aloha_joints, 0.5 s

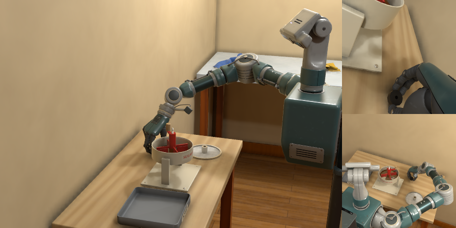R joints 96 34 -115 76 128 -41 -47, 626 -65 20, 1 1 -100, 35 94 1, 25, tips 16 27 124, 24 67 126, 6 66 125, -10 43 56, -22 42 50. Torso joints 572. Base. Camera -152 1510 826, 39 -85 -35, -91 -41 0
[1.683, 0.602, -2.002, 1.333, 2.238, -0.712, -0.826, 0.26, 0.016, 0.027, 0.124, 0.024, 0.067, 0.126, 0.006, 0.066, 0.125, -0.010, 0.043, 0.056, -0.022, 0.042, 0.050, 0.572, 0.000, 0.000, 0.000]

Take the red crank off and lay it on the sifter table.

[1.683, 0.600, -2.000, 1.329, 2.240, -0.715, -0.828, 0.39, 0.016, 0.021, 0.124, 0.024, 0.073, 0.126, 0.006, 0.073, 0.125, -0.010, 0.041, 0.060, -0.021, 0.040, 0.054, 0.572, 0.000, 0.000, 0.000]
